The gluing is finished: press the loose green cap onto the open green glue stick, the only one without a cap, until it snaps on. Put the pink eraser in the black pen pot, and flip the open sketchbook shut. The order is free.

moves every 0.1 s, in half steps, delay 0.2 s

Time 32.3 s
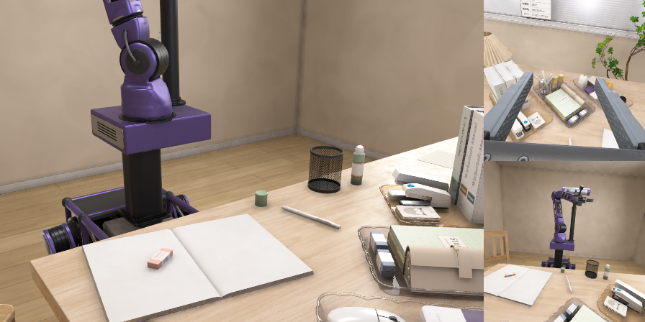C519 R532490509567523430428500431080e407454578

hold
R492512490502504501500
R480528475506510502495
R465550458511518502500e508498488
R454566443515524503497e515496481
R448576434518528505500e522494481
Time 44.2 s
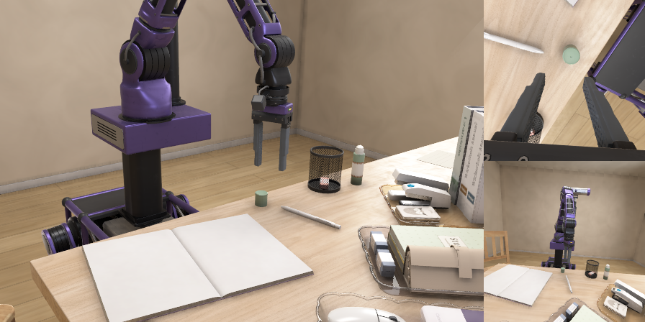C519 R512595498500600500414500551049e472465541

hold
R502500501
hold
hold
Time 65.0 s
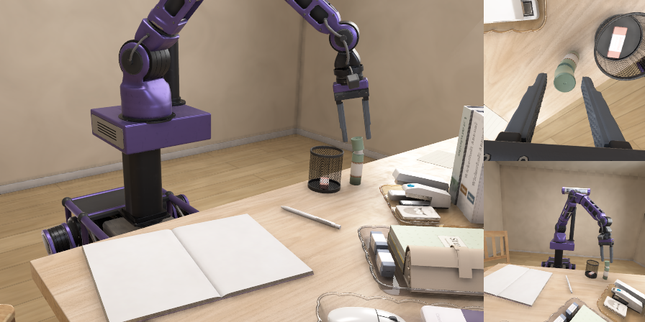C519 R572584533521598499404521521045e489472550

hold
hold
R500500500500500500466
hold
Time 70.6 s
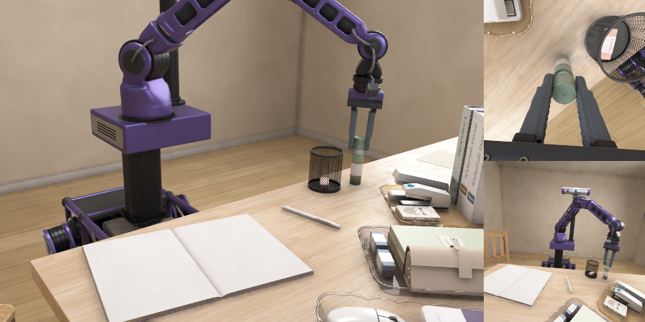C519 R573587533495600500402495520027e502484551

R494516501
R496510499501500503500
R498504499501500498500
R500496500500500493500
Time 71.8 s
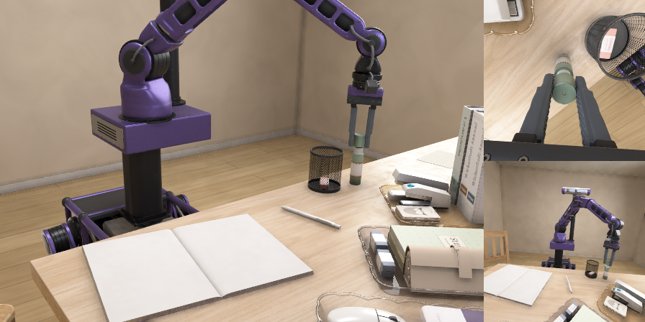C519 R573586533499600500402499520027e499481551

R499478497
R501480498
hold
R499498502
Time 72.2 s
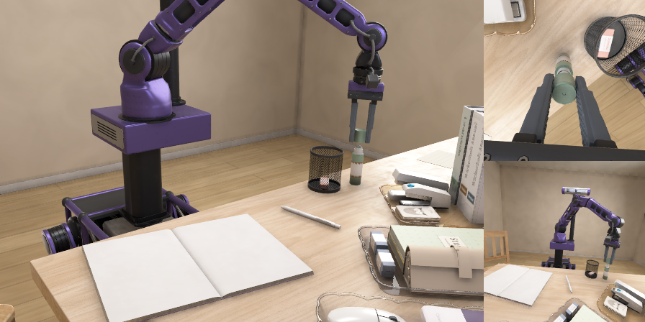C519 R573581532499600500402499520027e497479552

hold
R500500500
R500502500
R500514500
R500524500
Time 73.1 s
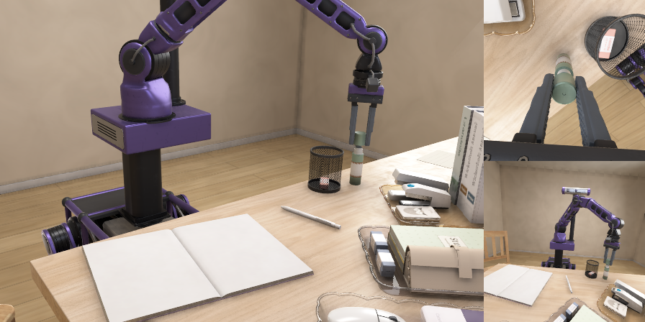C519 R573584532498600500402499520027e498481551

R501486498
R501476498
hold
R500506500
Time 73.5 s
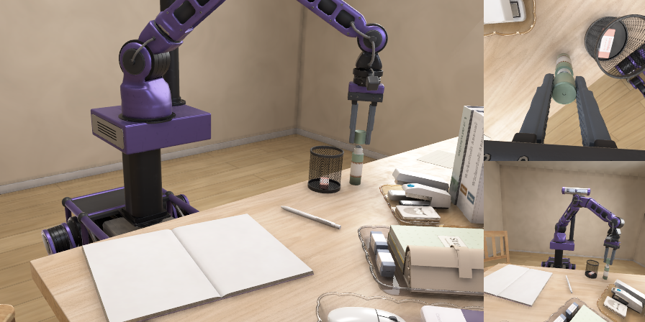C519 R573582532499600500402499520027e498480552

R499550502
R497582501
R500550500
R497512501
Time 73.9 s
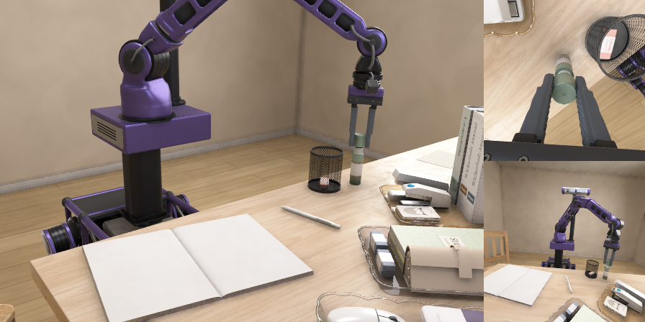C519 R573589532499600500402499520027e500482551

R497502501
R498494499
R500492500
hold
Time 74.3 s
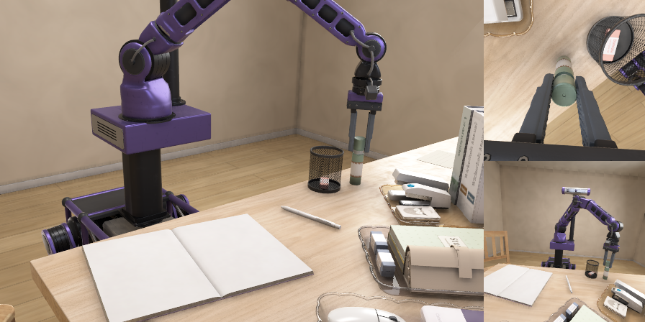C519 R573588532498600500402499520027e499482551

hold
R500498500
hold
hold
hold
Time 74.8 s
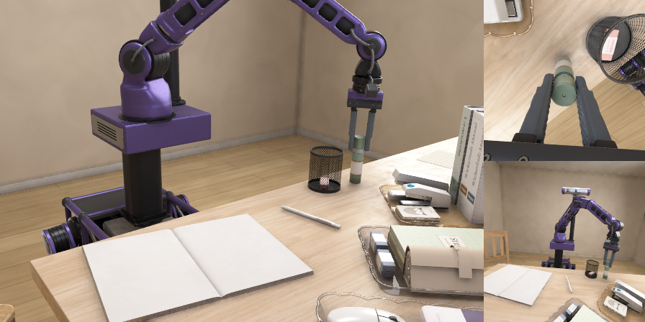C519 R573588532498600500402499520027e499482551

R500502500504500498500
R500506500507500497500
R498512499
R497516501
R497512501492500502500
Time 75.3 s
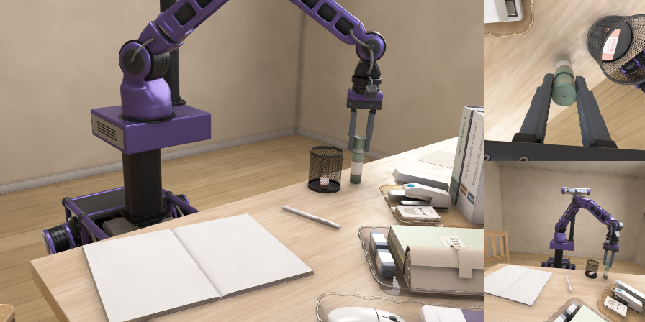C519 R573588532500600502402499520027e499482549

R497512501482500505500
R498512499477500506500
R498512496478500505500
R498510496485500505500
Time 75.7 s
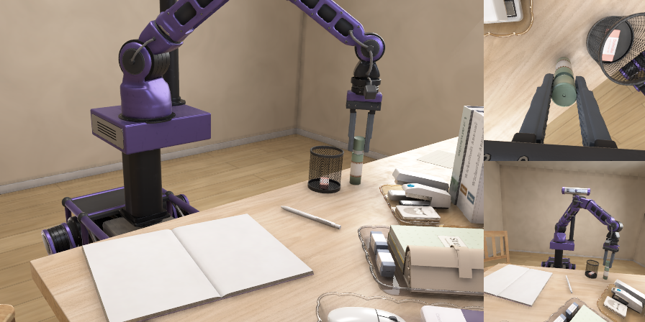C519 R573589533498600493402499521027e500482554

R498508499
R499504497507500500500
R501498498517500497500
R502496501514500497500
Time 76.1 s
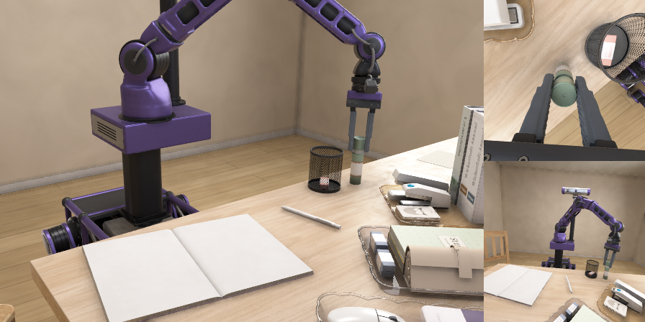C519 R573589532496599488402499521027e501482556

R500498500506500499500
hold
hold
hold
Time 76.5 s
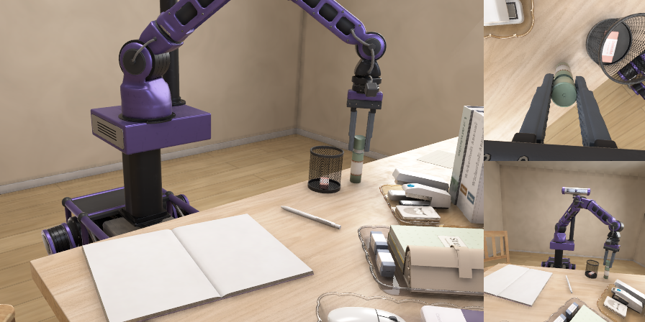C519 R573588532498600495402499520027e500482553

R501500506494500501500
R502500508489500502517
hold
R500500500
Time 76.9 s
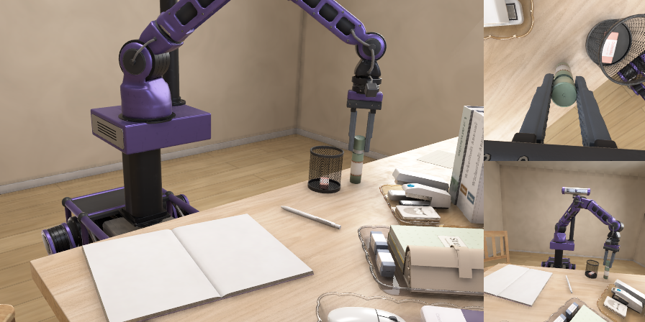C519 R573588533497600492402499520031e501482555

hold
R501500503
R501490506509500497500
R502482508519494493500
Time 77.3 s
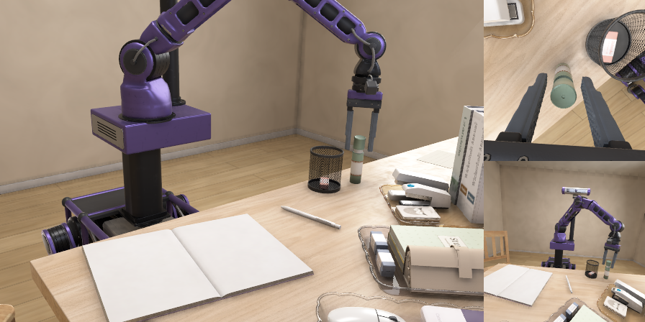C519 R573588533497600491402499521044e501482555

R501484503515458495500
R502494501506418499500e490500475
R500500500502398501500
R500500500500394500500
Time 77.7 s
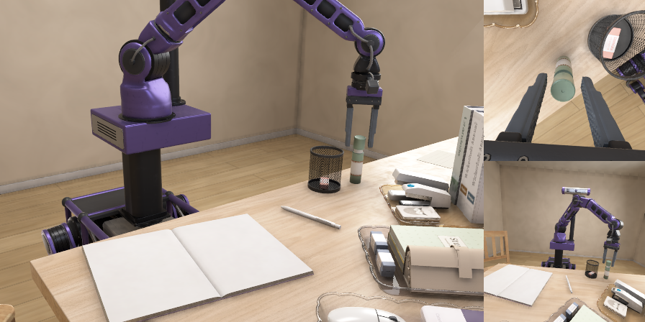C519 R573586534500600500400500499044e498480550

R500500500501396498500
R500500500501396498500
R500500500500396500500
R500500500500402500500
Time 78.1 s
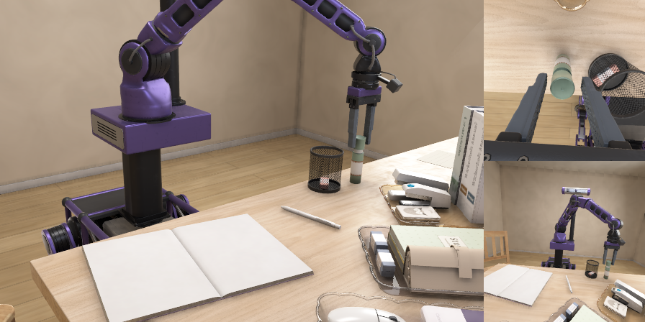C519 R573586534500600500430500429044e496482543

R502500501500438500500
hold
hold
hold
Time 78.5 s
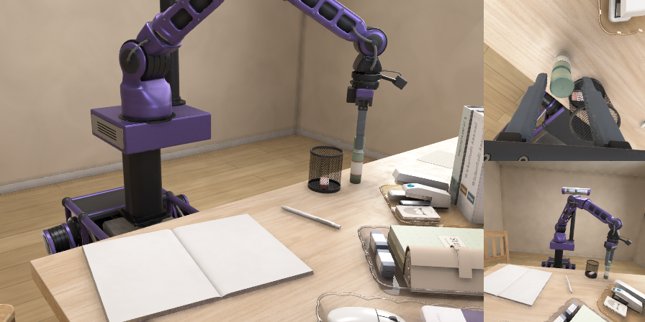C519 R574586534500600500479500402044e495483539

R501470503
R503444507500506500476
R501456506500542500500
R502486501500584500460
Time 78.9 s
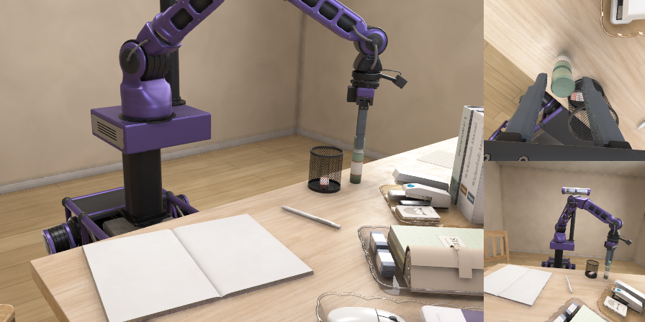C519 R574581535500600500479500402044e494481540

R500500500500602500470
R500500500500604500500
R500500500502604501500
R502502501502598501500
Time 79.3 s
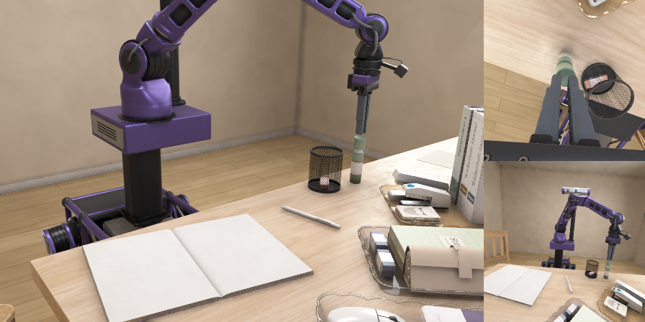C519 R574578535500600500427500432000e494479545

R500508500500562500500
R500514500
R498520499
R497524501499500502500
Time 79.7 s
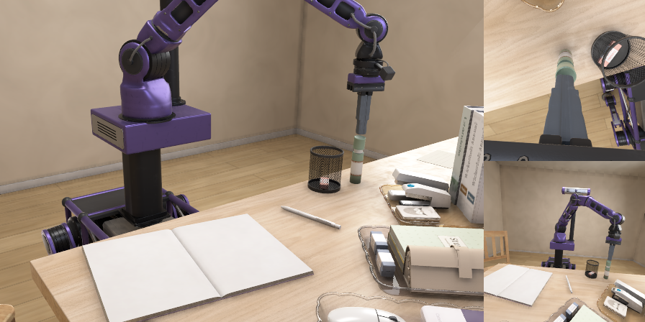C519 R574579535501600500402501482000e495479548

R494528501
R494536501
R493538500
hold
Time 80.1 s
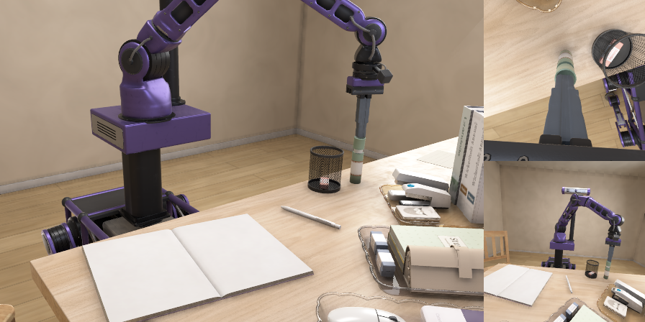C519 R574580536501600500402501482000e496479548

hold
R493546500489500505500
R493552500481500504500
R490554501492500494500
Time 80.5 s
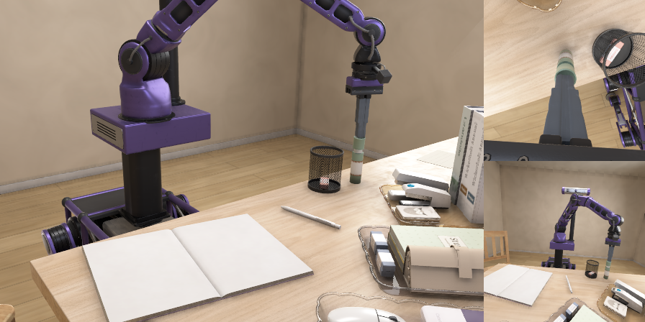C519 R574580536502600500402501482000e496479549

R491552496510498485500
R492550494524498497500
R494550498526498515500
R494552501510498528500
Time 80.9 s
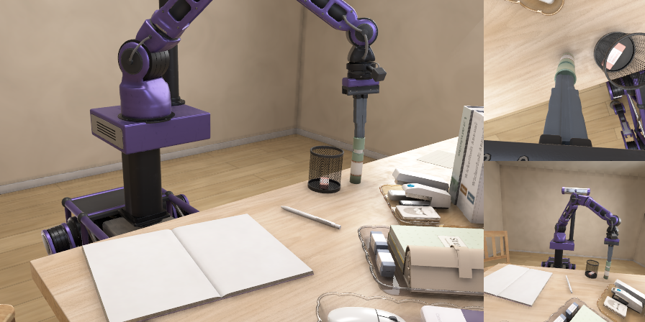C519 R573581536510600499402509482000e492476547

R493552503492498531500
R492550504478500515500
R490550501476500496500
R489550498490500482500
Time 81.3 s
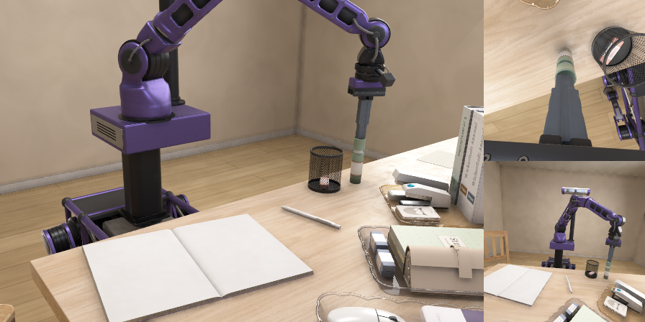C519 R574581536495600501402495482000e498481549

R489548495510498481500
R491548496525498495500
R494548498526498515500
R494548501510500528500
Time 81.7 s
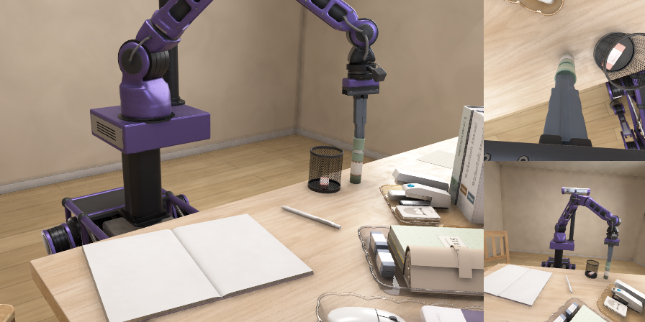C519 R573581536509600499402509482000e492477547

R493550503492500531500
R492550504478498515500
R490548501476498493500
R488548499490498482500
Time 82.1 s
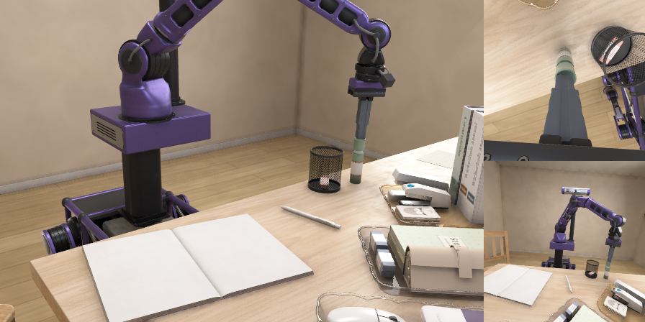C519 R574581536495600501402495482000e498482549

R491548496510498481500
R492548494525500495500
R494548498527500513500
R494548501510498528500
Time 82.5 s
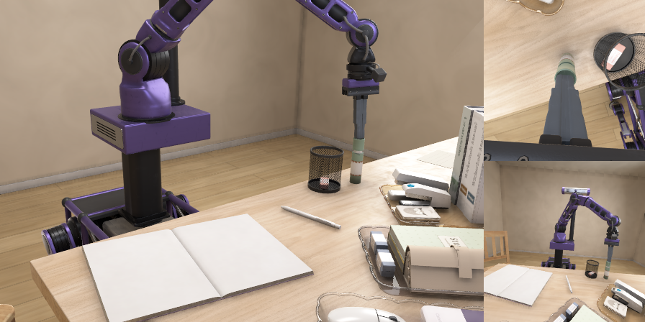C519 R573581536509600498402509482000e492477546

R493548503492498531500
R492548504478498515500e533516541
R490548501477500495500
R488548499490500482500
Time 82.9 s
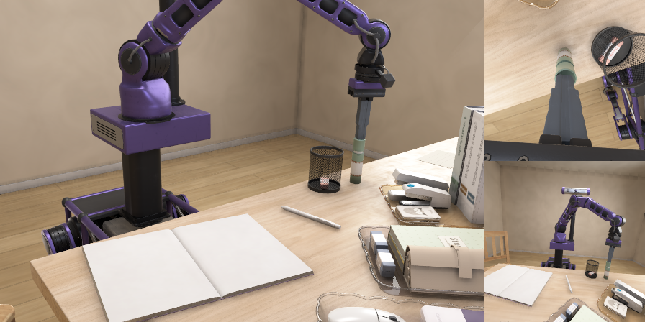C519 R574581536495600501402495482000e498482549

R489546495510498481500
R491546496524498497500
R494546498526498515500
R496548499511498527500
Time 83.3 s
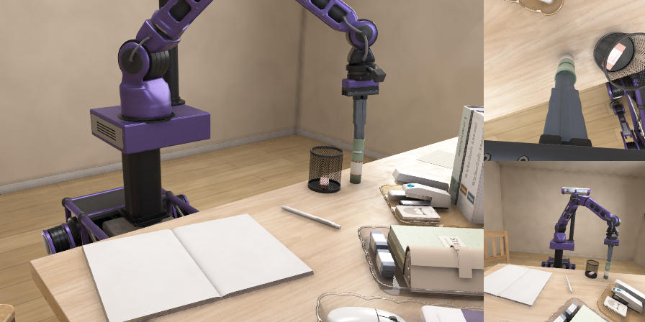C519 R573581536508600501402508482000e493477547

R493548503493500529500
R491548506490500512500
R489546502494500494500
R488546499498498492500
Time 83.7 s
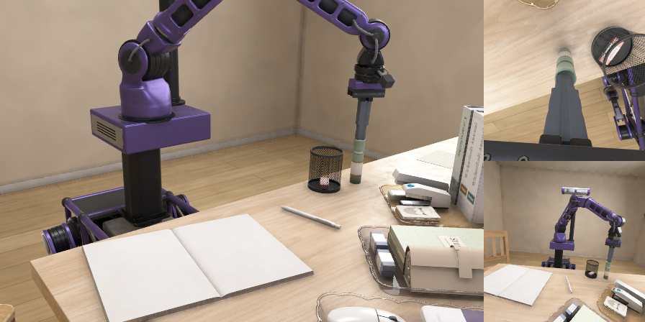C519 R574581536496600502402496482000e498482547

hold
hold
R493552500490500508500
R494556498483500508500
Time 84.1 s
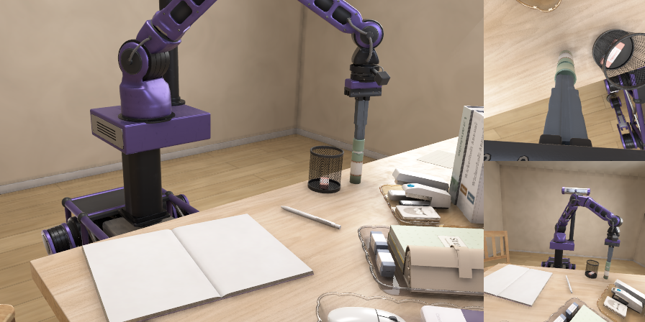C519 R574581536502600499402502482000e495479548

R492556497493500496500
R492556494513498484500
R491556496524498497500
R494556498526498515500
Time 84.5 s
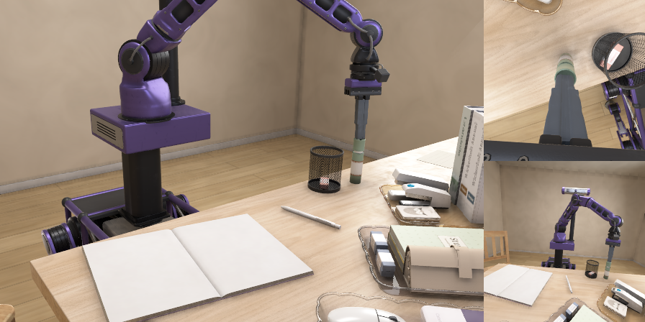C519 R574581536506600495402505482000e493476549

R494556501510500528500
R493558503490500529500
R491558506478498515500
R487556501477498495500
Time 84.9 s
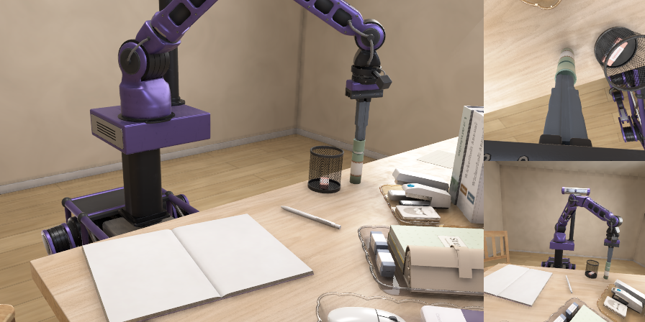C519 R574582536496600502402497482000e498483546

R488556497492498483500
R491556496510498481500
R492556494524500497500
R494556498526500515500
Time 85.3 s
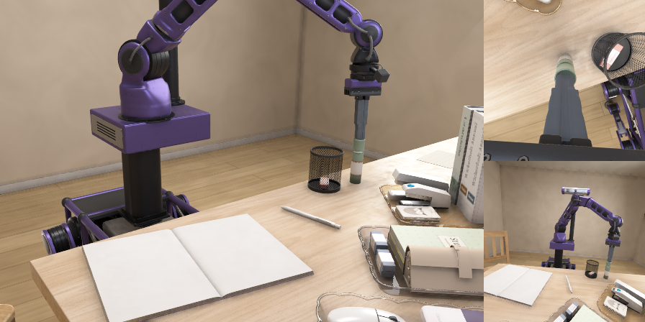C519 R574582536507600495402505481000e493476548

R494556501510498528500
R492556504492498531500
R492558504478498515500
R490556501477498495500
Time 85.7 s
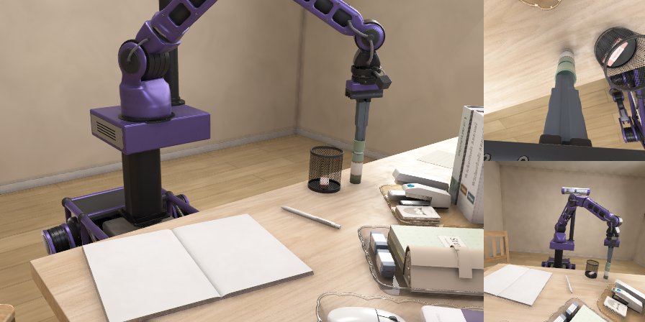C519 R574582536496600502402497482000e498483546

R488556497492500483500
R489556495510500481500
R491556496524498497500
R494556498526498515500
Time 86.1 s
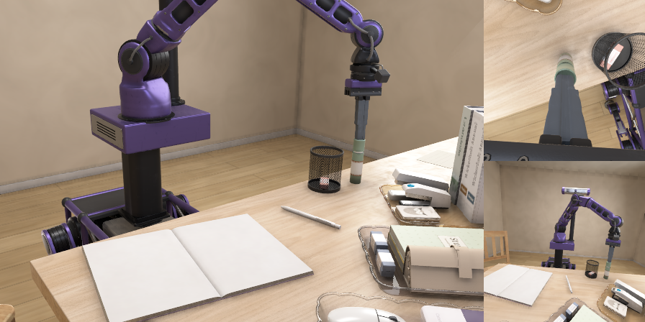C519 R574582536506600495402505482000e493476548

R494556501510498528500
R492556504492498531500
R492556504478498515500
R490556501477500495500
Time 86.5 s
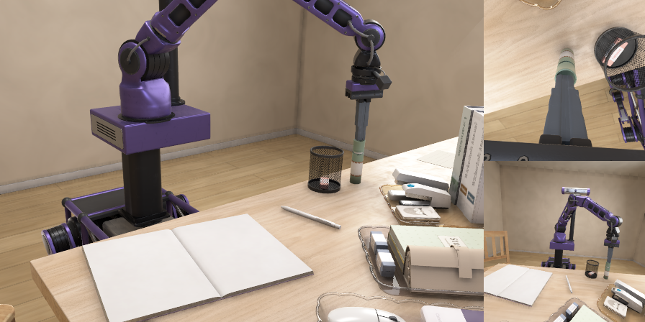C519 R574582535498600504402499482000e498483545

R488556497492500483500
R489556495510498481500
R491556496524498497500
R494556498526498515500
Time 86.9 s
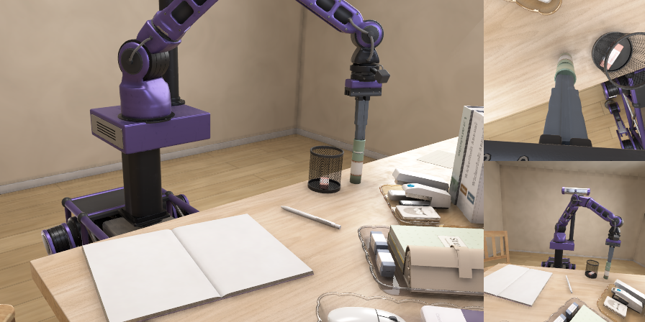C519 R574582536506600495402505482000e493477548

R494556501510498528500
R492556504493498529500
R492556504490500512500
R488556499494500494500
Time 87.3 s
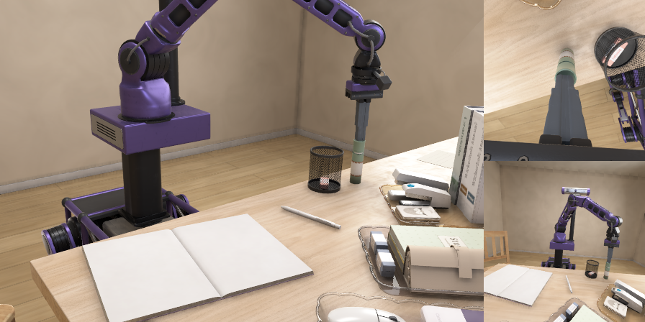C519 R574582536496600503402497481000e498483545

R488556499498500492500
hold
hold
R493556500490498508500
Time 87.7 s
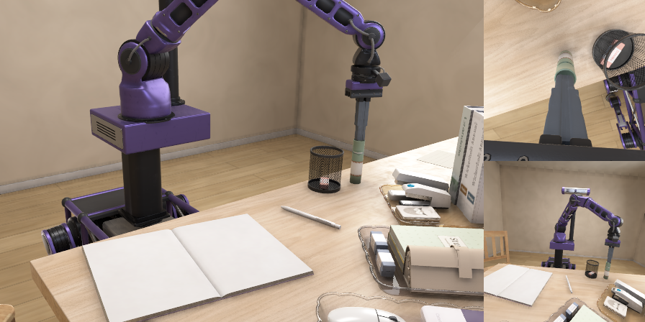C519 R574582536503600499402502482000e495480546

R493556500483498508500
R492556497494500494500
R492556494513500484500
R492556494524498497500
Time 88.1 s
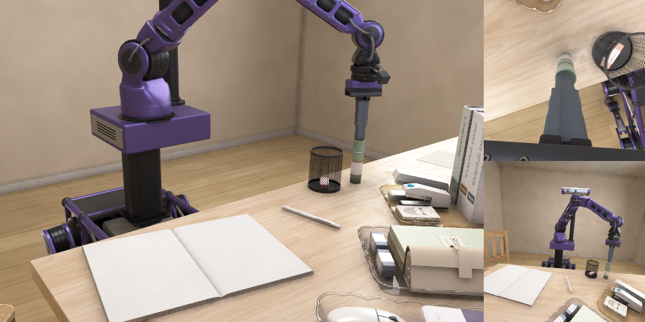C519 R574582536504600493402503482000e495478549

R494556498526498515500
R494556501510498528500
R493556503490498529500
R491556506478498515500
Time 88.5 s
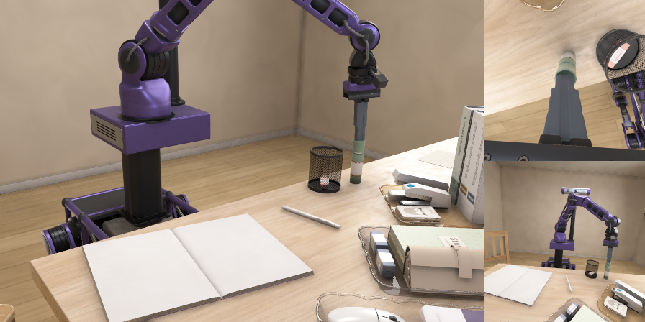C519 R574582535503600507402504482000e496482543

R489556502477500495500
R489556498492500483500e484476513
R489556495510498481500
R492556494524498497500
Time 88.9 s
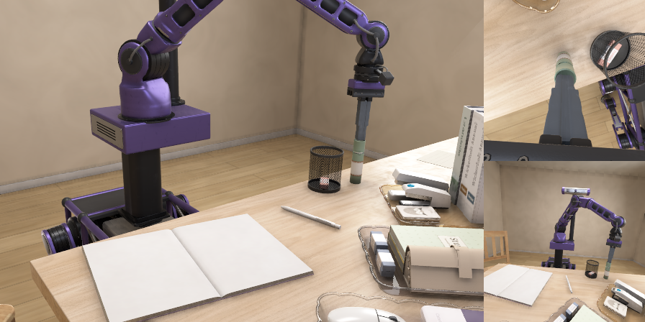C519 R574582536502600493402500482000e495478549

R494556498526498515500
R494556501511498527500
R493556503490498529500
R492556504478498515500
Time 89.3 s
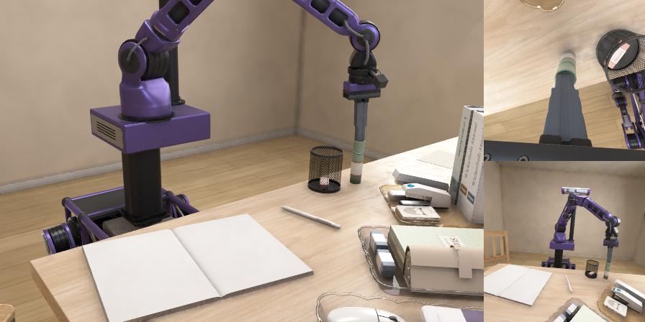C519 R574582535503600507402504482000e496482543

R490556501476500496500
R488556497492500483500
R491556496510498481500
R491556496525498495500
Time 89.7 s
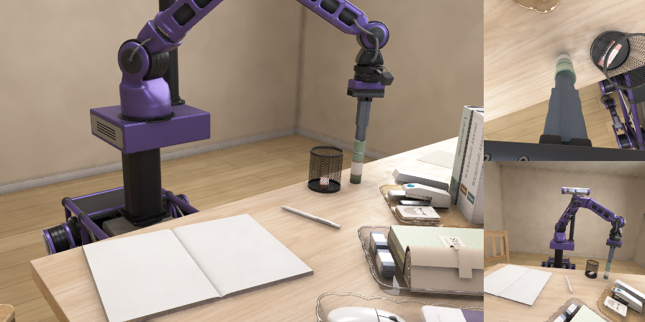C519 R574582536501600492402500482000e495478549

R494556498526498515500
R494556501510498528500
R492556504490498529500
R492556504478500515500
